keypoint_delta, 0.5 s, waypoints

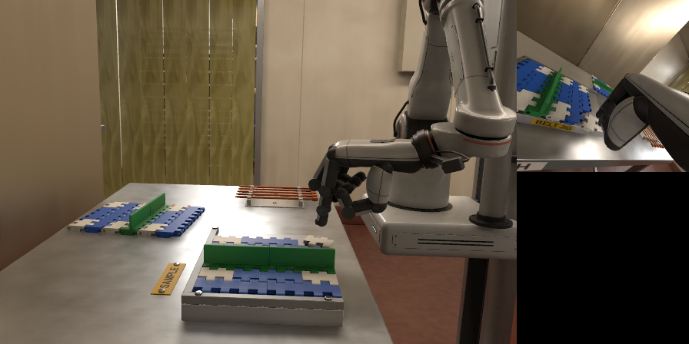R 123 236 811, -42 89 18, -83 -46 32, 0, tips 30 63 114, 25 69 177, 8 62 105, -14 57 94, -32 55 85. Base. Camera 315, 0 19 98, 100 -2 0

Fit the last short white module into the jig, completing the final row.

R499528500500500500500500500t500500500i500499500m500500500r500500500l500500501 B500500500
